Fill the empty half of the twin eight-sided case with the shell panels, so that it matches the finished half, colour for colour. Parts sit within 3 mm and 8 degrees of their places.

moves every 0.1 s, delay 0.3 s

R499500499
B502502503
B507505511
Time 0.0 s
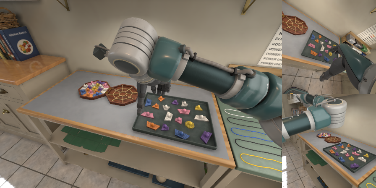C537 R504564328500600500549500587096t515488623i521606624m504606625r487607622l472604602e569539285 E529537

B514511523
B521518535
B527525546
B532530555
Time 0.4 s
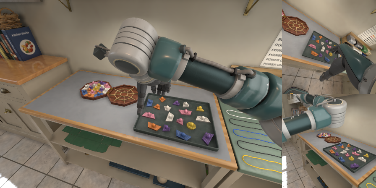C537 R504564328500600500549500587096t515488623i521606624m504606625r487607622l472604602e569539284 E529537

B537534564
B541538571
B544541577
B546543581
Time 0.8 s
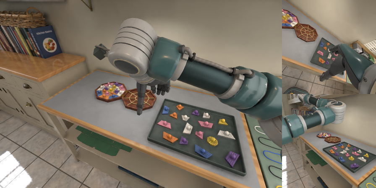C537 R504565328500600499549501587096t515488623i521606624m504606625r487607622l472604602e570539281 E529537

B547545584
B548546584
B547545583
B545543580
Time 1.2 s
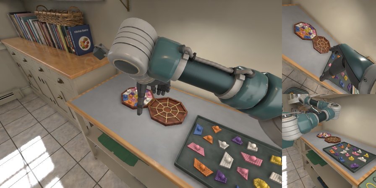C537 R504565328500600499549501587096t515488623i521606624m504606625r487607622l472604602e571539279 E529537

B543540576
B540537569
B536532561
B530527552
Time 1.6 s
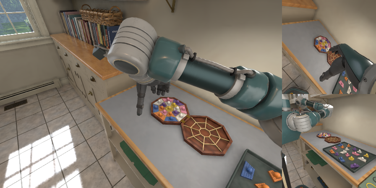C537 R504565327500600499549501587096t515488623i521606624m504606625r487607622l472604602e571539279 E529537

B524522543
B518516532
B512510520
B506504508
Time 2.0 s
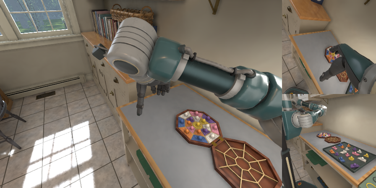C537 R504565327500600499549501587096t515488623i521606624m504606625r487607622l472604602e570539281 E529537

hold
hold
hold
hold
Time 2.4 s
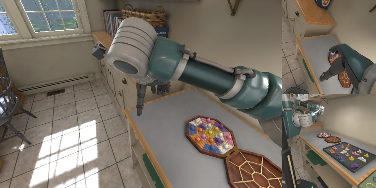C537 R504564327500600499549500587096t515488623i521606624m504606625r487607622l472604602e569539284 E529537

hold
hold
hold
hold
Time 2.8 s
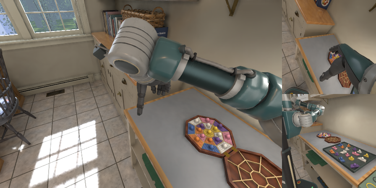C537 R504564328500600499549500587096t515488623i521606624m504606625r487607622l472604602e569539285 E529537

E493502
E474507
E444515
E410524
E380532
E357539
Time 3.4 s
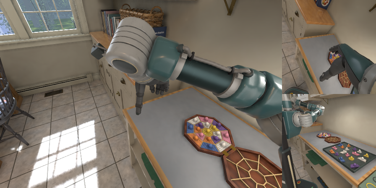C537 R502564328500600499547501588096t515488623i521606624m504606625r487607622l472604602e567539286 E528537

E343542
E341543
E350540
E370535
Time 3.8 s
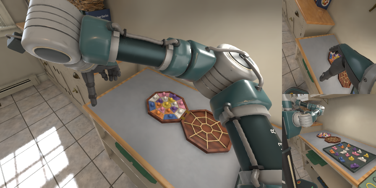C544 R460562322500600499506501600096t515488623i521606624m504606625r487607622l472604602e537536311 E503544

E398527
E434518
hold
hold
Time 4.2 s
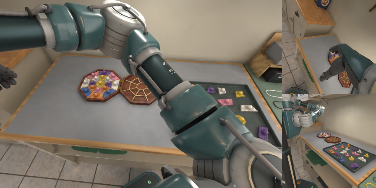C554 R412558284500600500446500584096t515488623i521606624m504606625r487607622l472604602e481533321 E467554

hold
hold
hold
hold
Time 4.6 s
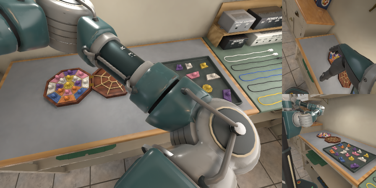C557 R403557264500600500428500570096t515488623i521606624m504606625r487607622l472604602e461532315 E454557

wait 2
Ri501500500r500487501l500497502
Ri502500500m501500500r500460494l502476507
Rm502500500r502439468l506444494
Ri502500500m502500500r503449451l507439465
Rr502475452l504461454
Rr501495474l502490464
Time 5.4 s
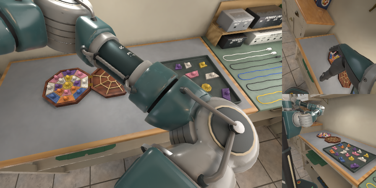C557 R403557264500600500428501569096t515488623i522605624m504606625r487590622l472598606e461532315 E454557

Rl500501488
Rt500501500i500497501m500499500r500500498l501501495
R504501503500499500500t500506501i500490501m500493500r500500499e506497506
R508503509500498500500t500511501i500486501m500488500e514492514
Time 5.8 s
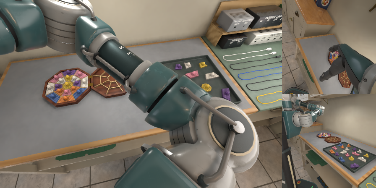C557 R403557264500600500428500569096t515488623i524605624m506606625r490540569l478538565e461532315 E454557

R515505518500497500500t500515501i500488500m500488500e525487523
R520508525500495500500t500513500i500490500m500488500e535483529
R526510532500494500500t500512500i500489500m500488500e546482534
R530511537500493501500t500513500i500489500m500488500e555486537
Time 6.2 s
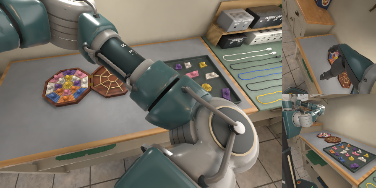C557 R404558266501600500427501568089t515494624i524595626m506600625r490540566l479539560e463530318 E454557

R533512541500492500500t500513500i500489500m500488500e557500537
R533513542500492500500t500511500i500495500m500488500e557514535
R533514542500492500500t500503500i500494500m500495500e558522531
R533514541500492500500t500502500m500495500
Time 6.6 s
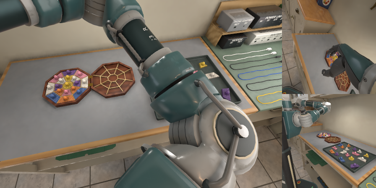C557 R414562278500600500422500562058t515510624i524582626m506584625r490540566l479539560e481524330 E454557

R533513541501492500500t500499500i500498500m500499500e562531522
R533514541501492500500t500508499i499496499m500494499r500500499l500501498e564530515
R532514541501492500500t500502500i500499500m500499500r500501500l500500499
R532513541500492500500t500507499i500496499m500497499r500500499l500500499
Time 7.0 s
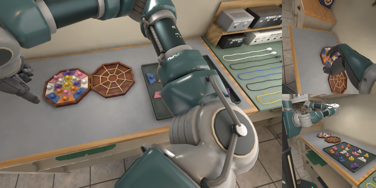C557 R427568295500600499415500553041t515519624i524574626m506575625r490540566l479539560e504531343 E454557

R533513541500492499500t500498500i500501500m500502500r500500501l500500501
R533514541500492499500i500501500
R533514541501492500500
R533514541501492500500
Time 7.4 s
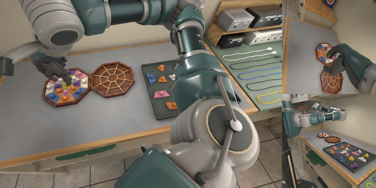C557 R440573313499600500410499543033t515523624i524571625m506571625r490540566l479539559e531542347 E454557

R533513541500492500500
R532513541500491500500
R529511538500492500500
R525510532501494500500
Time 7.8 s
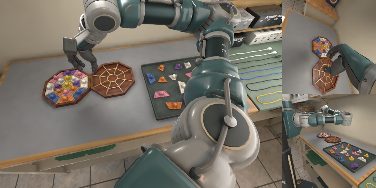C557 R454579330500600500405500532036t515521624i524572625m506572625r490540567l478539560e555548342 E454557

R518507523501496500500
R513505515501497500500
R508503509500498500500
R505501504
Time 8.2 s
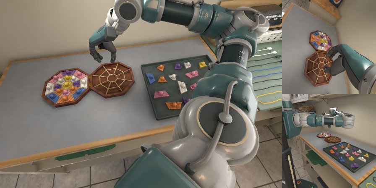C557 R465584345500600500402500522036t515521624i524572625m506572625r490540567l478539560e570550335 E454557

R502500501
hold
hold
hold
